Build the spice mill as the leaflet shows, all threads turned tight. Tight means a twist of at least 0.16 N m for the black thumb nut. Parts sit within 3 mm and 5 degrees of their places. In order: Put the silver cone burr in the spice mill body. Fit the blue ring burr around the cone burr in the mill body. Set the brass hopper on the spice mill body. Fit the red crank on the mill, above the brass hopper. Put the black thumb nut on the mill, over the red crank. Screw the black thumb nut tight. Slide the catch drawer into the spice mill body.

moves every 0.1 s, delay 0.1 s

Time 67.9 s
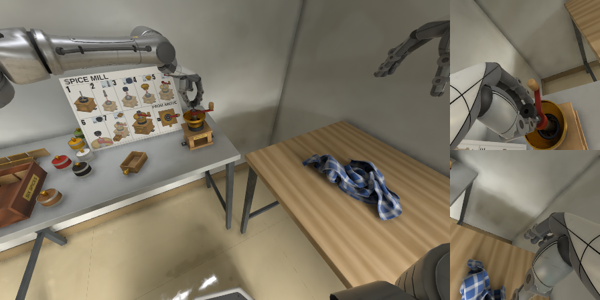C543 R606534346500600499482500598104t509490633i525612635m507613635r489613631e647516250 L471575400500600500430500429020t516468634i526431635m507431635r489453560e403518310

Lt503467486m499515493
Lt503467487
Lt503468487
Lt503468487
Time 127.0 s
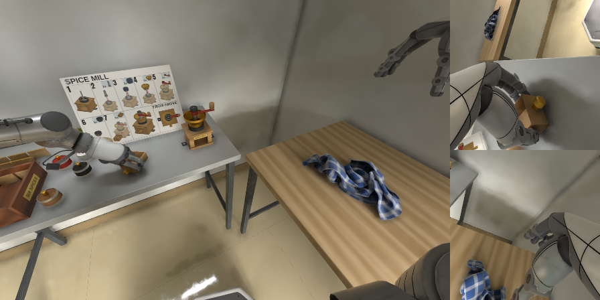C543 R606534346500600499482500598104t509490633i525612635m507613635r489613631e647516250 L412615355505591540401500514054t513484634i525414635m506414635r489455562e355534266

L500475499500497500500t504458488r500499498
L503468499500495500500t504458488r500498499
L509465498500494500500t504458488e502481494
L519468498500493500500t504458488e504479497
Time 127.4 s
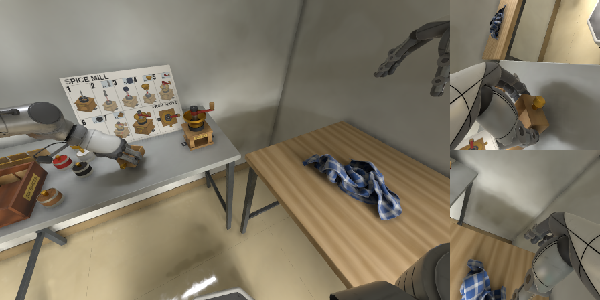C543 R606534346500600499482500598104t509490633i525612635m507613635r489613631e647516250 L413604355503591540400500508054t513484634i525414635m506414635r489454560e355528263

L529474498500491500500t504458488e506480502
L538483498500491500500t503458488e509482509
L546491497501491500500t503458487e513482516
L552496497501491499500t503458487e517482522
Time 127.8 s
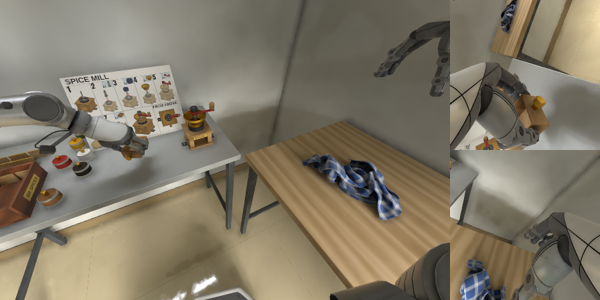C543 R606534346500600499482500598104t509490633i525612635m507613635r489613631e647516251 L426595354497592540400499495054t513484634i525414635m506414635r489453560e359520266

L555498496500491499500t503458488e518488527
L555501497500492499500t503458488
L554503499501492499500t503459488
L552507504501491499500t503460488i499521496m500521494
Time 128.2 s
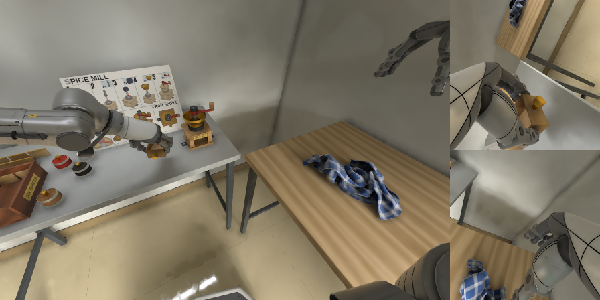C543 R606534346500600500482500598104t509490633i525612635m507613635r489613631e647516251 L451595354491592539402499481053t513484634i525414635m506414635r489453560e366519279

L550511509501491499500t502461489i499520496m500520494
L548515515501491499500t502462489
L546518519501491499500t502462490i498519497
L541520520501491500500t502463490m499519495e536530540
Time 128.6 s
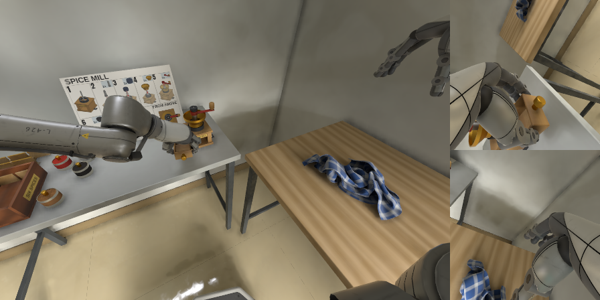C543 R606534346500600499482500598104t509490633i525612635m507613635r489613631e647516250 L470600358487592538405499470054t513484634i526415635m507414635r489453560e378532297

L535522519501492500500t502463490i498518497
L527520517501494500500t502464491
L517517515501495499500t502463491
L508513512t502463490
